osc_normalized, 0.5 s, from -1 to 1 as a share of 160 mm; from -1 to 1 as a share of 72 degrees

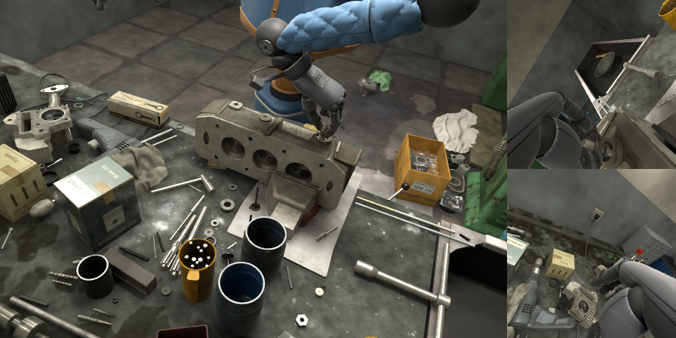R 524 79 366, 0 0 -100, 100 0 0, 96, tips 17 -13 122, 29 106 123, 6 107 125, -18 107 121. L 218 422 185, -32 1 -95, 46 -88 -16, 1, tips 15 -35 123, 25 -60 124, 6 -45 64, -13 -42 57. Camera 712 892 647, -42 -61 -68, -87 49 9

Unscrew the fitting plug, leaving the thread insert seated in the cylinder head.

[0.000, 0.002, 0.000, 0.000, 0.000, 0.000, -1.00, 0.000, 0.000, 0.000, 0.000, 0.000, 0.000, 0.000, 0.000, 0.000, 0.000, 0.000, 0.000, 0.014, 0.002, -0.001, 0.005, 0.000, 0.726, 1.00, 0.009, 0.001, 0.004, 0.000, 0.000, 0.000, 0.000, 0.000, 0.000, -0.001, -0.011, -0.009]
